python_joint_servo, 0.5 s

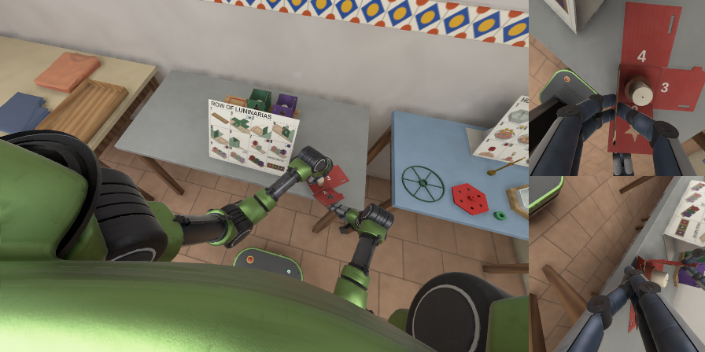R joints 16 -14 103 5 -88 -70, 424 -215 42, 42 57 -71, 42 57 71, 0, tips 0 22 141, 12 19 157, -12 24 158. L joints -34 15 83 12 -60 161, 523 -97 99, 0 0 -100, 64 -77 0, 0, tips 0 6 142, 12 -7 144, -12 -7 144. Torso joints 723. Base. Camera 92 16 908, 43 12 -90, 27 -96 0
right.servo_j([0.281, -0.237, 1.798, 0.081, -1.529, -1.216])
right.gripper.move(0.000)
right.move_thumb(0.000, 0.022, 0.141)
right.move_index(0.012, 0.019, 0.157)
right.move_middle(-0.012, 0.024, 0.158)
left.servo_j([-0.587, 0.257, 1.455, 0.212, -1.043, 2.807])
left.gripper.move(0.000)
left.move_thumb(0.000, 0.006, 0.142)
left.move_index(0.012, -0.007, 0.144)
left.move_middle(-0.012, -0.007, 0.144)
torso.move(0.723)
base.move(0.000, 0.000, 0.000)

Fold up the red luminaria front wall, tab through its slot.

right.servo_j([0.178, -0.176, 1.870, 0.081, -1.655, -1.105])
right.move_thumb(0.000, 0.033, 0.133)
right.move_index(0.012, 0.015, 0.156)
right.move_middle(-0.012, 0.015, 0.155)
left.servo_j([-0.587, 0.255, 1.449, 0.213, -1.036, 2.806])
left.move_thumb(0.000, -0.014, 0.131)
left.move_index(0.012, 0.010, 0.136)
left.move_middle(-0.012, 0.012, 0.135)
